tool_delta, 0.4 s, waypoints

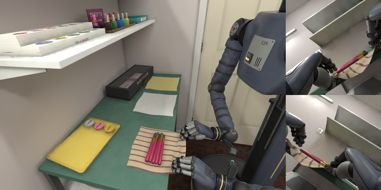R 160 545 525, -90 44 2, -44 -90 2, 0, tips 15 41 125, 21 50 126, 4 48 125, -13 47 122, -28 49 110. L 104 547 378, -80 45 38, 41 89 -19, 18, tips 15 -27 124, 21 -59 126, 4 -61 126, -12 -64 121, -28 -71 110. Base. Camera 1021, -3 50 87, 100 6 0

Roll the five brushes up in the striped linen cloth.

R500500500501500500501t502522491i499488495m500494497r500501500l500500500 L500505498499500500486t499493500i500509499m500508499r500506500l500509500 B500500500
